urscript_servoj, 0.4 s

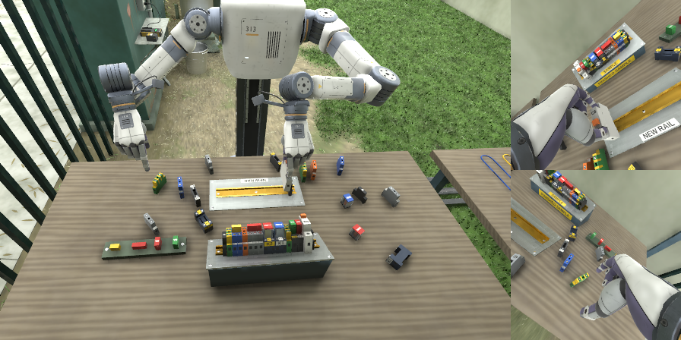R joints 21 48 6 111 58 -92 9, 518 -380 110, -3 10 -99, 99 15 -1, 55, tips 15 -1 125, 15 94 126, 6 44 74, -10 41 66, -21 39 60. L joints 78 22 -75 99 45 -90 71, 595 24 118, 0 0 -100, -100 0 0, 25, tips 15 -18 124, 16 -73 125, 6 -44 65, -10 -41 57, -22 -41 52. Torso joints 665. Base. Camera 1140 -158 693, -68 11 -72, 10 99 5
servoj([0.3727, 0.8438, 0.0983, 1.9342, 1.0064, -1.6045, 0.1547]) # right
rq_move(110) # right
set_thumb([0.015, -0.001, 0.125]) # right
set_index([0.015, 0.094, 0.126]) # right
set_middle([0.006, 0.044, 0.074]) # right
set_ring([-0.010, 0.041, 0.066]) # right
set_little([-0.021, 0.039, 0.060]) # right
servoj([1.3567, 0.3900, -1.3125, 1.7291, 0.7785, -1.5708, 1.2334]) # left
rq_move(188) # left
set_thumb([0.015, -0.018, 0.124]) # left
set_index([0.016, -0.073, 0.125]) # left
set_middle([0.006, -0.044, 0.065]) # left
set_ring([-0.010, -0.041, 0.057]) # left
set_little([-0.022, -0.041, 0.052]) # left
set_torso([0.665])
set_base([0.000, 0.000, 0.0000])

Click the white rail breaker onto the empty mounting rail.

servoj([0.5885, 0.6661, -0.1658, 1.7865, 0.9289, -1.5517, 0.1301]) # right
rq_move(109) # right
servoj([1.3297, 0.3876, -1.3280, 1.7306, 0.7539, -1.5569, 1.2477]) # left
rq_move(227) # left
set_thumb([0.016, -0.032, 0.121]) # left
set_index([0.017, -0.059, 0.122]) # left
set_middle([0.006, -0.045, 0.063]) # left
set_ring([-0.010, -0.042, 0.056]) # left
set_little([-0.022, -0.041, 0.051]) # left
set_base([0.000, 0.000, 0.0004])
